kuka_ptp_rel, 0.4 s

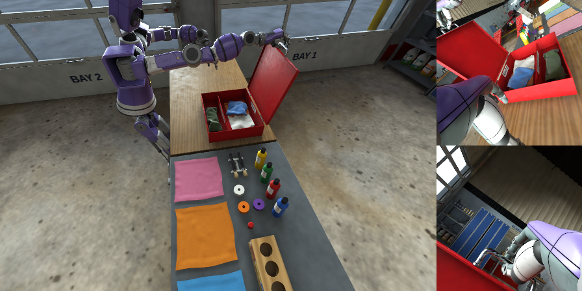R joints 100 3 -37 18 17 -22 21, 823 -155 1320, 73 0 -69, 69 0 73, 2, tips 16 39 123, 20 55 124, 4 56 124, -12 57 122. L joints 72 62 -63 96 101 -57 -36, 482 218 1063, 5 -9 -99, -50 86 -10, 53, tips 15 -1 125, 15 -94 125, 6 -43 75, -10 -40 66. Torso joints 530. Base. Camera 291 -1125 1734, 10 64 -76, 98 -18 -2

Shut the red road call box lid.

R: PTP_REL {A1 -3.57, A2 2.88, A3 -0.33, A4 10.06, A5 -3.56, A6 -5.19, A7 4.80}
R: GRIP(0.0)
R: SET_thumb({thumb_x -1.0, thumb_y -0.1, thumb_z 0.3})
R: SET_ring({ring_x -0.5, ring_y 1.1, ring_z 0.6})
L: PTP_REL {A1 -0.02, A2 0.08, A3 -0.01, A4 0.15, A5 -0.03, A6 0.05, A7 0.08}
